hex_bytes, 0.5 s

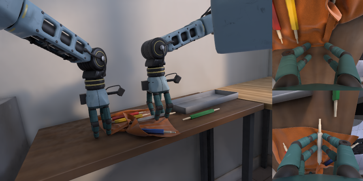R 62 187 516, 0 100 0, 29 0 -96, 10, tips 19 -7 130, 19 18 131, -19 19 131, -19 -8 130. L -135 200 465, -2 100 -1, 38 0 -93, 33, tips 19 24 131, 19 -25 131, -19 -25 131, -19 25 131. Base. Camera 216, -2 18 98, 99 11 0

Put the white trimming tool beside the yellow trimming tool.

80E7E27A8800800800FFF8008008008008008008008008008008008008047FE800800800800B037F37F5804800800800800800800800800800800800800
